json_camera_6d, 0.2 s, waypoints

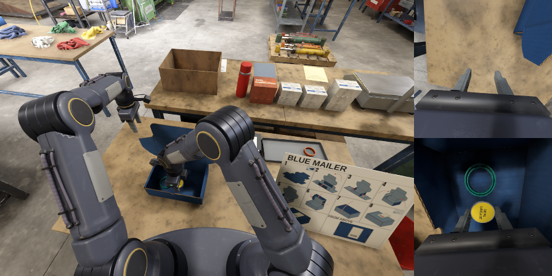R -127 206 752, 1 65 76, 18 -75 63, 50. L -325 -58 773, 0 64 77, 0 77 -64, 50. Base. Head 0 50. Camera 737, 0 -64 -77
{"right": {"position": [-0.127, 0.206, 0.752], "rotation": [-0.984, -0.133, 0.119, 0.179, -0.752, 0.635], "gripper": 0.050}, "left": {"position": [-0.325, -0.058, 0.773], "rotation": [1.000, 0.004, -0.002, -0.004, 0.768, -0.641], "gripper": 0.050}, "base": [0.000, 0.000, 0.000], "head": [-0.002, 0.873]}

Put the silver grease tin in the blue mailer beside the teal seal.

{"right": {"position": [-0.127, 0.209, 0.758], "rotation": [-0.984, -0.133, 0.119, 0.179, -0.752, 0.634], "gripper": 0.066}, "left": {"position": [-0.326, -0.058, 0.773], "rotation": [1.000, 0.004, -0.001, -0.004, 0.768, -0.641], "gripper": 0.050}, "base": [0.000, 0.000, 0.000], "head": [-0.002, 0.873]}
